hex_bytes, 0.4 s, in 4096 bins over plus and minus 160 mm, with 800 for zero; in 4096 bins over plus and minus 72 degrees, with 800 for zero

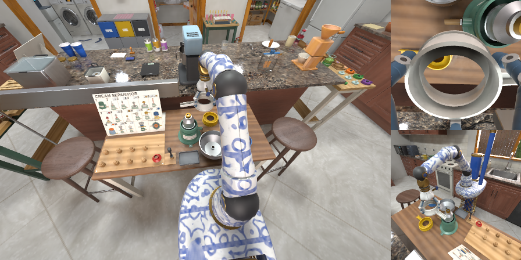R 52 549 626, 0 100 -2, -93 1 36, 111, tips 0 -67 147, 54 30 147, -54 31 146. Base. Head -6 54. Camera 801, 0 81 59, 100 0 0

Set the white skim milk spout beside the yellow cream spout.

5756B4B6E800800800531800800800800800800800800800800800800800800
